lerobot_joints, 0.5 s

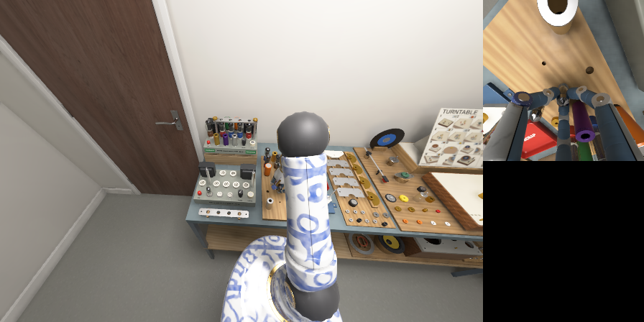R joints -18 34 -25 116 23 35 -46, 472 -16 916, 0 0 -100, 92 40 0, 13, tips 0 -15 146, 12 8 146, -12 8 146. Torso joints 590. Base. Head 3 48. Camera 19 155 1613, 67 4 -74, 5 -100 0
{"j1.pos": -18.1, "j2.pos": 33.8, "j3.pos": -24.5, "j4.pos": 115.7, "j5.pos": 23.3, "j6.pos": 35.4, "j7.pos": -45.8, "grip.pos": 9, "thumb_x.pos": 0.0, "thumb_y.pos": -15.2, "thumb_z.pos": 145.8, "index_x.pos": 11.8, "index_y.pos": 8.1, "index_z.pos": 146.1, "middle_x.pos": -11.7, "middle_y.pos": 7.7, "middle_z.pos": 145.8, "t1.pos": 590.3, "forward.pos": 0.0, "left.pos": 0.0, "turn_left.pos": 0.0, "pan.pos": 3.1, "tilt.pos": 48.0}

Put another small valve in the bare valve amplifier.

{"j1.pos": -22.2, "j2.pos": 25.9, "j3.pos": -28.3, "j4.pos": 115.0, "j5.pos": 17.4, "j6.pos": 43.3, "j7.pos": -41.2, "grip.pos": 17, "thumb_x.pos": 0.0, "thumb_y.pos": 12.1, "thumb_z.pos": 128.1, "index_x.pos": -21.0, "index_y.pos": -12.0, "index_z.pos": 117.1, "middle_x.pos": 20.7, "middle_y.pos": -11.9, "middle_z.pos": 117.7, "t1.pos": 590.3, "forward.pos": 0.0, "left.pos": 0.0, "turn_left.pos": 0.0, "pan.pos": 3.1, "tilt.pos": 48.0}
